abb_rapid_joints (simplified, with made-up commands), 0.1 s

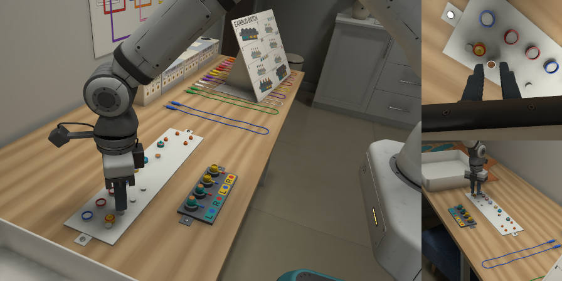R joints -20 50 87 0 42 -15, 632 209 44, 0 0 -100, 58 -82 0, 21. Torso joints 439. Base. Camera 375 597 464, 20 -83 -52, -95 -29 10
MoveAbsJ [-20.1,50.3,87.4,0.1,42.4,-15.3], v10, fine, tool0;
g_MoveTo 21.0;
Set_torso [439.0];
Set_base [0.0,0.0,0.0];

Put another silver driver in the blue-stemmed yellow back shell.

MoveAbsJ [-20.1,50.9,87.3,0.1,41.9,-15.3], v30, fine, tool0;
Set_base [0.2,0.0,0.0];
